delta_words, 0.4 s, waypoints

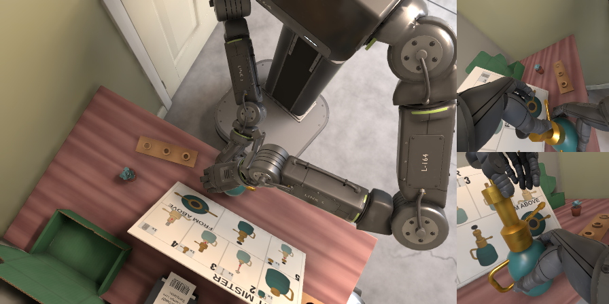R 15 1063 88, 24 54 -81, -96 0 -29, 68, tips 14 -3 105, 19 77 106, 5 78 106, -9 77 102, -24 76 92. L -13 939 96, 0 100 0, 99 0 13, 55, tips 19 -7 105, 18 -75 105, 3 -75 105, -11 -75 103, -23 -77 91. Base. Camera 1106, 0 99 16, 100 0 0

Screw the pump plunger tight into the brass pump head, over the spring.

R down 4 tipaway 0 close 15t496545496i498474498m499487499r500493500l500500500 L left 6 down 1 near 33 ccw 7 open 7t491506499i500500500m500500500r500501500l500500500 B500500500
